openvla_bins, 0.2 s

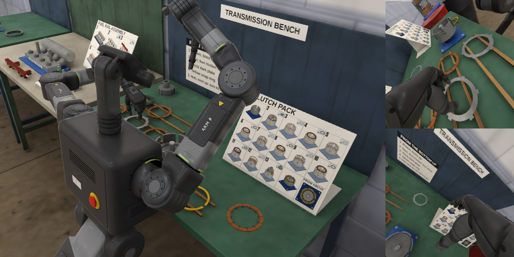R 37 -230 1158, -2 84 54, 72 -36 59, 96, tips 15 -12 123, 21 106 124, 4 106 125, -13 107 122, -28 104 102. L -268 -62 1570, -2 84 54, -75 -37 55, 32, tips 15 -15 124, 15 -79 125, 6 -43 74, -10 -40 66, -21 -39 60. Base. Camera 1713, 2 -84 -55

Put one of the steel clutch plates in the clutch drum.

128 128 128 128 128 128 255 128 128 128 128 128 128 128 128 128 128 128 128 128 128 128 127 137 136 129 129 127 84 128 128 128 128 128 128 128 128 128 128 128 128 128 128 128 128 128 128
